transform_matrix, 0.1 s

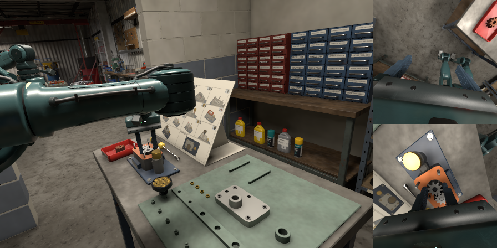R 473 -99 63, 0 0 -100, -76 65 0, 37. L 336 319 214, 0 0 -100, 0 -100 0, 110. Base. Camera 11 -631 376, 75 57 -33, 58 -81 -10
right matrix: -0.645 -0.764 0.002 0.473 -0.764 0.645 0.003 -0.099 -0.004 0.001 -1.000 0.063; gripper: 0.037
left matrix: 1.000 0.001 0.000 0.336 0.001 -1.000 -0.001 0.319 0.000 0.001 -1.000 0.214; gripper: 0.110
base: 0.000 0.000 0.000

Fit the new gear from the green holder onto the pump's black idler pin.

right matrix: -0.645 -0.764 0.002 0.473 -0.764 0.645 0.003 -0.099 -0.004 0.001 -1.000 0.059; gripper: 0.052
left matrix: 1.000 0.001 -0.001 0.337 0.001 -1.000 -0.001 0.319 -0.001 0.001 -1.000 0.214
